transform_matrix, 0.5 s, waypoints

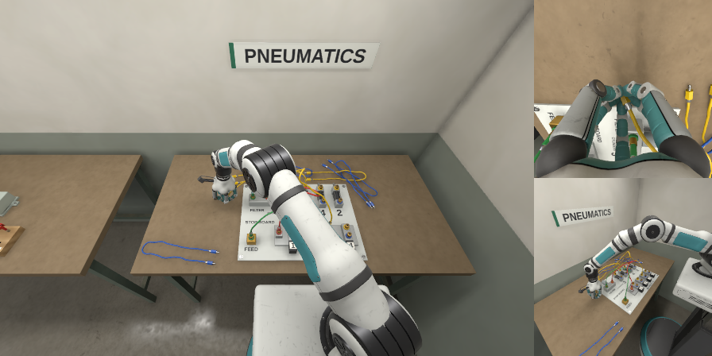R 607 386 72, -7 10 -99, 57 -81 -12, 10, tips 0 -9 143, 9 -2 145, 10 11 144, -11 12 144, -10 -4 145. Base. Camera 20 190 933, 64 0 -77, 0 -100 0
matrix: 0.820 0.569 -0.068 0.607 0.573 -0.814 0.097 0.386 -0.001 -0.119 -0.993 0.072; gripper: 0.010; thumb: 0.000 -0.009 0.143; index: 0.009 -0.002 0.145; middle: 0.010 0.011 0.144; ring: -0.011 0.012 0.144; little: -0.010 -0.004 0.145
base: 0.000 0.000 0.000

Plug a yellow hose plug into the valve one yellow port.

matrix: 0.815 0.576 -0.067 0.622 0.580 -0.809 0.098 0.366 0.002 -0.118 -0.993 0.135; gripper: 0.037; thumb: 0.000 0.020 0.116; index: -0.034 0.009 0.096; middle: -0.020 -0.022 0.096; ring: 0.020 -0.021 0.098; little: 0.033 0.011 0.093
